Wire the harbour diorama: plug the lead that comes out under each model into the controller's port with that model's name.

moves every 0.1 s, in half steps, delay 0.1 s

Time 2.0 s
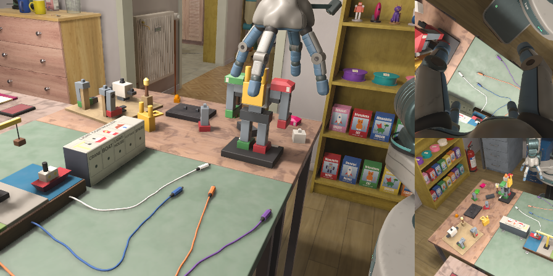C525 R536548426500600500443500418160t500407658i593500658m500593658r407500658e606492416

hold
Ri503500499r497500499
Ri511500495r489500495
Ri518500490r482500490
Ri523500486r477500486
Ri515500490r485500490
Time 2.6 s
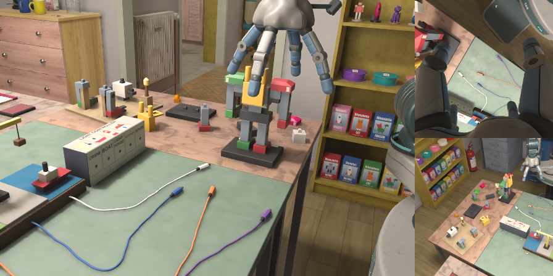C525 R536548426500600500443500418160t500407658i606500652m500593658r394500652e606492416

Ri514500490r486500490
Ri509500492r491500492
hold
hold
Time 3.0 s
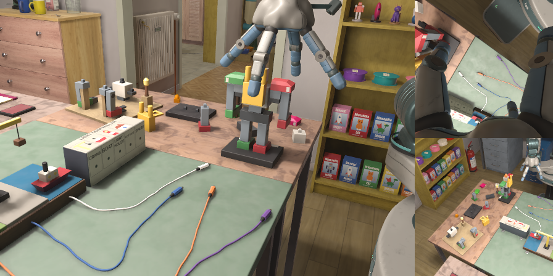C525 R536548426500600500443500418160t500407658i622500640m500593658r378500640e606492416

Ri501500499r499500499 B505500500
B518500500
B531500500
B536500500
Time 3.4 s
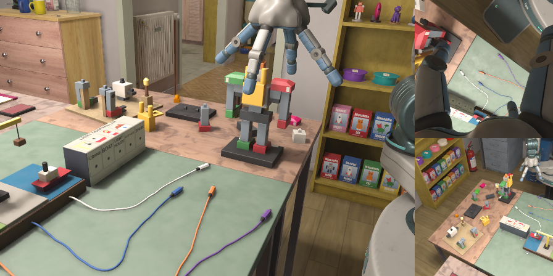C525 R532547429500600500442500418160t500407658i624500638m500593658r376500638e603492418

B530500500
B515500500
hold
hold
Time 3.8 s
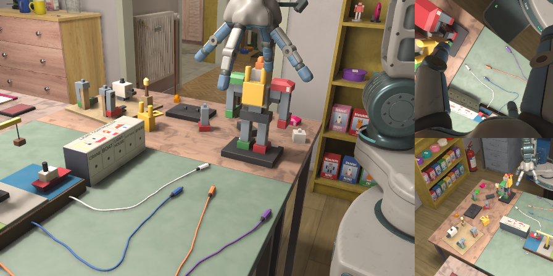C525 R523548435500600500443500418160t500407658i624500638m500593658r376500638e593492425

hold
hold
hold
hold
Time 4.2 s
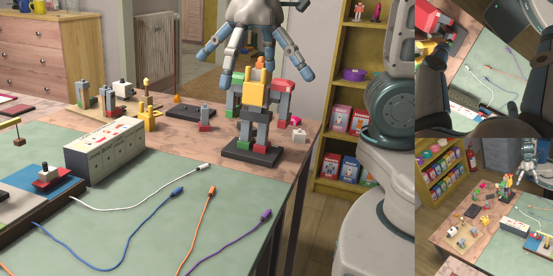C525 R524548435500600500443500418160t500407658i624500638m500593658r376500638e594492424

hold
R491500501500506500500t500504500m500496500
R480500502500512500500t500512500m500488500
R463500504500522500500t500512500
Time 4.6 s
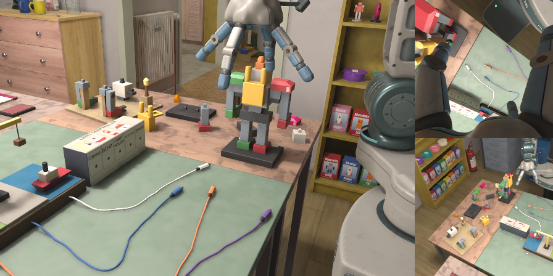C525 R523548435500600500440500420160t500409658i624500638m500591658r376500638e593492425

R450500506500532500500t500511499m500489499
R444500507500536500500t500511500m500490500e447500493
R444500507500536500500t500512500m500489500e445500485
R446500506500536500500t500512500m500488500e445500480
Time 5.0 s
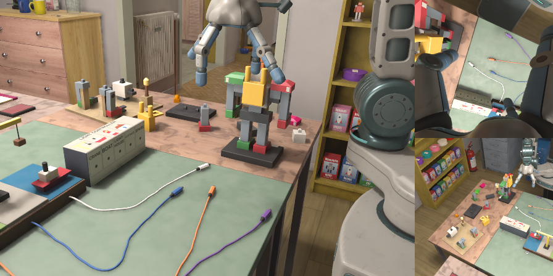C525 R512549436500600500423500436132t500425658i624500638m500577658r376500638e584492424

R449500507500536500500t500511500m500489500e446502486
R451504507501536502500t500512500m500489500e451502493
R454510511501536502500t500512500m500489500
R456514511501536502500t500512500m500489500
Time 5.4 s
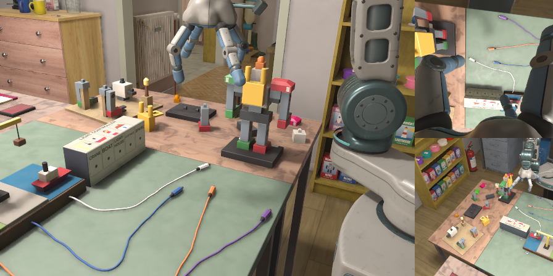C525 R501549438500600500409500458104t500440658i624500638m500563658r376500638e572492422

R459518511500536500500t500512500m500489500
R465522512500536500500t500512500m500488500
R468524513501536502500t500512500m500488500
R470528513500536503500t500513500m500488500
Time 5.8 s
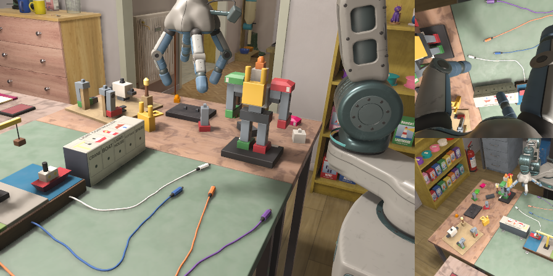C525 R493553441501600500401501484075t500456658i624500638m500550658r376500638e563494422

R474530516500536503500t500513500m500487500
R481536518500536500500t500513500m500487500
R485540518500536500500t500513500m500487500
R490544517500536500500t500506500m500487500
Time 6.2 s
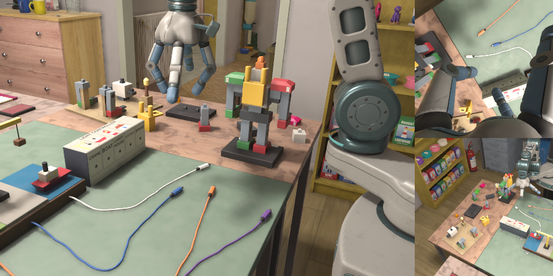C525 R488560444501600500401501511044t500472658i624500638m500535658r376500638e558495424

R495548521501536502500t500506500m500487500
R498552521501536502500t500508497i498500502m500490496r502500502
R499552523500536500500t500503499i500500499m500495499r500500499
R499552523500536500500t500507497i498500502m500489495r502500502
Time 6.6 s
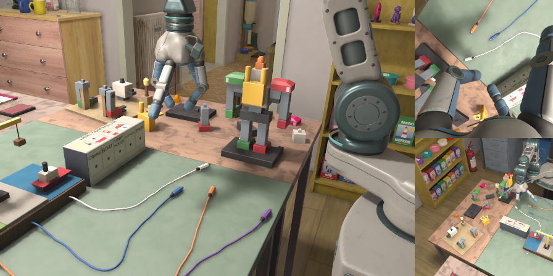C525 R487571448500600500407500538021t500481656i623500639m500521656r377500639e555496425

R499554523500536500500t500497501i501500499m500500501r499500499
R499558523503536500500t500503499i499500501m500495498r501500501
R498564521506534498500t500496502i501500499m500504503r499500499
R498568521507532495500
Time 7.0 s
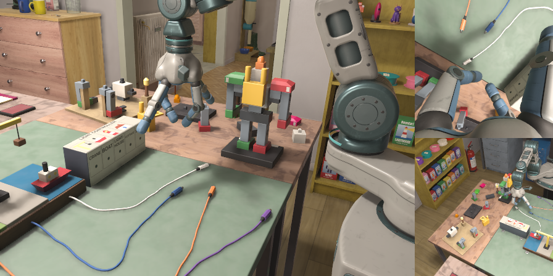C525 R487583453501600501421500561015t500483656i623500639m500517655r377500639e552498428

R498568518507528493500
R500554514508520494500
R500534510507512495500m500501500
R500514503
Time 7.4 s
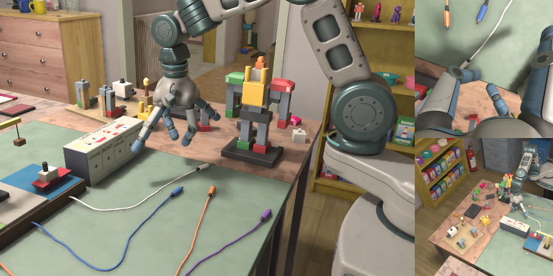C525 R486596457506600505433500574021t500480657i624500638m500520658r376500638e544502429

hold
hold
hold
R507502500500502500500
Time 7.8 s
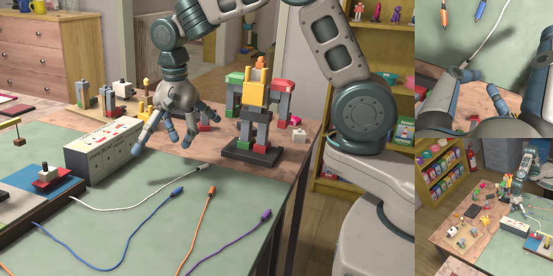C525 R486597457507600506434500575022t500480657i624500638m500520657r376500638e543502429

R516506499
R531514493500504500500
R544520489500508500500
R551524489500508500500
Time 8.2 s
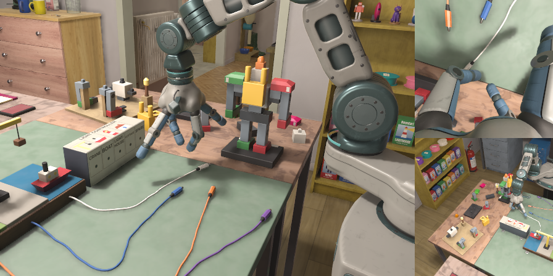C525 R491599456507600506436500577022t500480657i624500638m500520657r376500638e545501429

R548524491500506500500
R534520493500504500500
R522514497
R510506498500502500500
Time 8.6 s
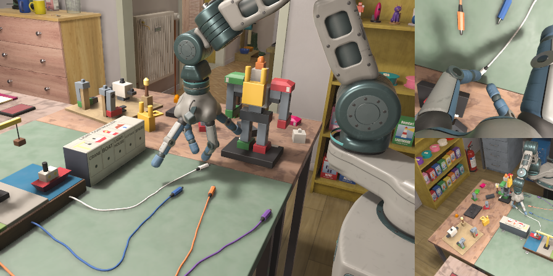C525 R500604454507600506439500580022t500480657i624500638m500520657r376500638e551499429

hold
hold
hold
R500510500
R500522500
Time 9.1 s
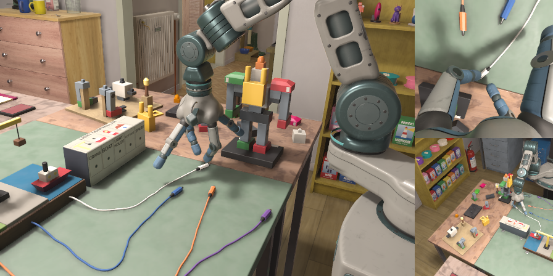C525 R500604454507600506440500580022t500480657i624500638m500520657r376500638e551499428

R501530502
R501532502
R500526500
R500518500
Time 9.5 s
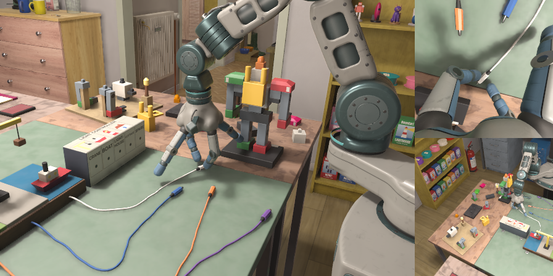C525 R501610454507600506440500580022t500480657i624500638m500520657r376500638e549500430

R500510500
hold
hold
Rt500504500m500495500
hold
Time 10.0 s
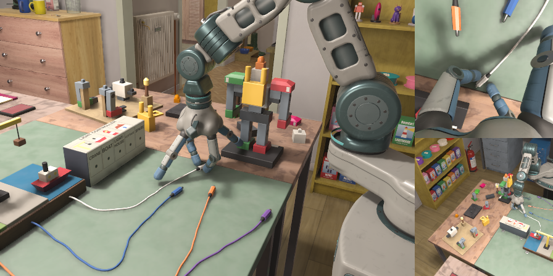C525 R500612454507600505440500580021t500480657i624500638m500520657r376500638e547501430

Rt500505500
Rt500504500m500495500
Rt500504500
Rt500504500m500495500
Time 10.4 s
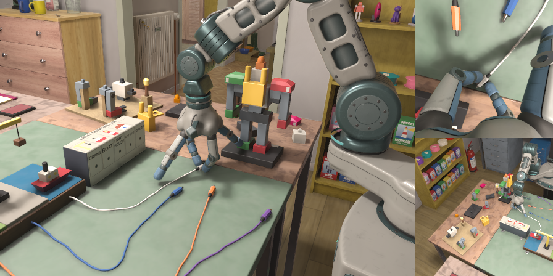C525 R500612454507600505440500580012t500485657i624500638m500516657r376500638e547501430

Rt500504500m500495500
Rt500501499m500497498
R502506499t500504497i495500505m500493495r505500505
Ri493500506r507500506
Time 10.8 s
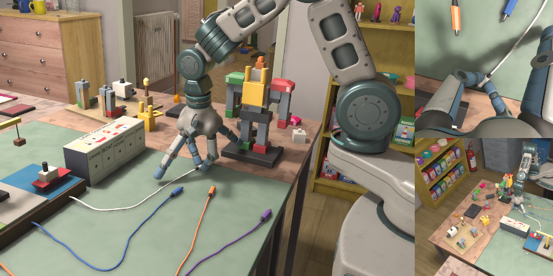C525 R500612454507600506440499580007t500487658i624500638m500513658r376500638e548501430

Rt500505498m500492497
Ri493500505r507500505
Ri493500505r507500505
Ri493500505r507500505
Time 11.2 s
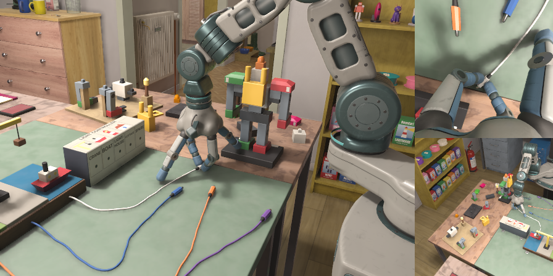C525 R500612454507600506440500580006t500488657i617500644m500513657r383500644e548501430

Ri493500505r507500505
R500508500i493500505r507500505
R500512500
R500516500
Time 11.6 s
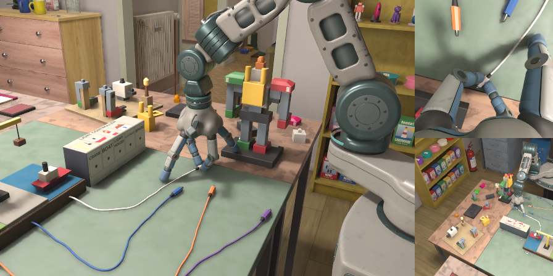C525 R500612454507600506440499580006t500487657i609500650m500512657r391500650e547501430

R500520500t500504498i498500501m500494497r502500501
Ri499500500r501500500
R500514500
R500508500i497500502r503500502
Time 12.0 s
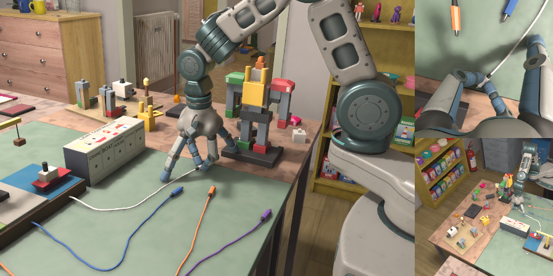C525 R500612454506600506440499580006t500487657i608500650m500512657r391500650e547501430

R500502500i496500503r505500503
R502500499
R502496499i498500501r503500502
R500494500i500500499r503500502
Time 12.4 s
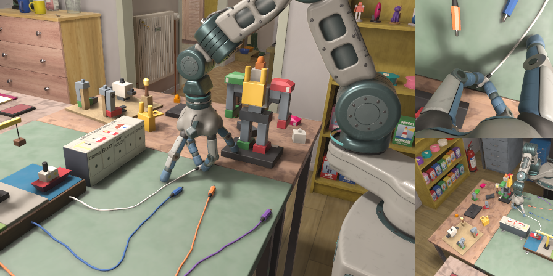C525 R500612454507600506440500580006t500487657i608500651m500513657r392500651e548501430

R500494500
R500488500i498500501
R500480500
R491466494500494500500
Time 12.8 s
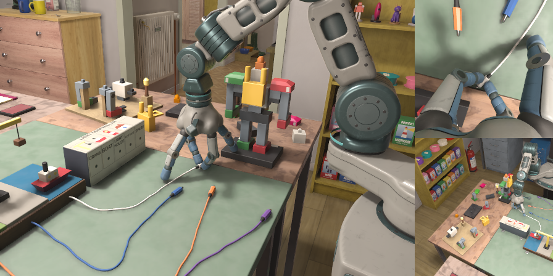C525 R500610454507600506440500580006t500488657i607500650m500513657r395500652e548500430

R474450487500486500500
R460436477500478500500
R449428472500472500500
R444432469499466498500
